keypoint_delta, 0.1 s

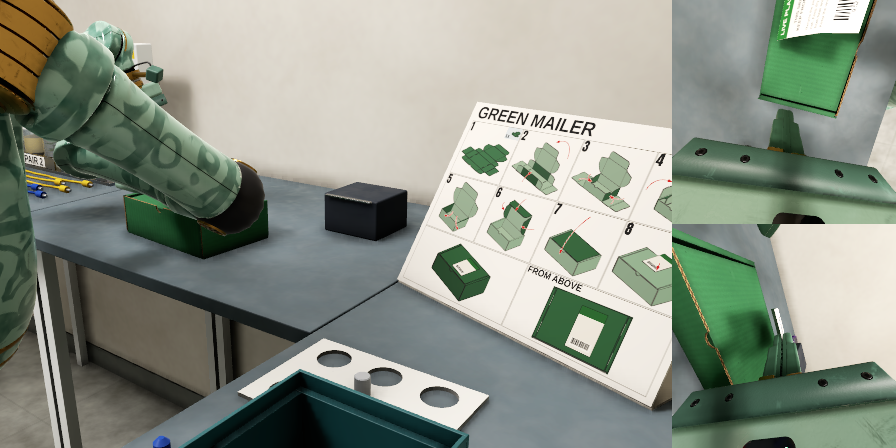R -272 245 1129, 47 30 83, 22 -95 22, 0. L -355 246 1265, 33 94 1, -64 24 -73, 0. Base. Camera 392, 0 30 95, 100 1 0

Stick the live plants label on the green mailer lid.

R501508502496505502498497504 L500500500 B500500500
